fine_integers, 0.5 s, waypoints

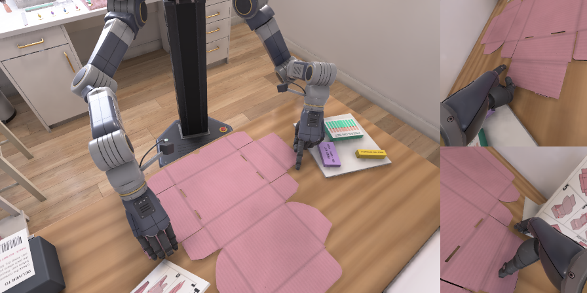R 722 -220 30, -7 -2 -100, 93 35 -7, 96, tips 15 -12 123, 21 106 124, 4 106 125, -13 107 122, -28 104 102. L 545 247 -3, -9 4 -99, -92 37 10, 0, tips 30 -83 87, 27 -144 97, 6 -40 64, -10 -38 58, -21 -38 55. Base. Camera 988 -156 639, -61 18 -77, 26 96 2
72161,-21970,3006,-17634,-25389,849,9600,1495,-1207,12305,2111,10566,12423,395,10633,12532,-1254,10671,12162,-2815,10437,10222,54511,24719,-293,17217,-25600,-1363,0,3024,-8325,8743,2657,-14364,9699,565,-4002,6426,-956,-3759,5828,-2123,-3785,5460,0,0,0

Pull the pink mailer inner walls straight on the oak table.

72243,-21983,2533,-17637,-25402,834,9600,1492,-1200,12307,2113,10562,12425,393,10631,12533,-1256,10666,12164,-2816,10434,10224,54486,24758,-791,17226,-25545,-1355,0,2976,-8323,8792,2725,-14539,9407,567,-4004,6417,-965,-3754,5827,-2028,-3765,5391,0,-26,-1
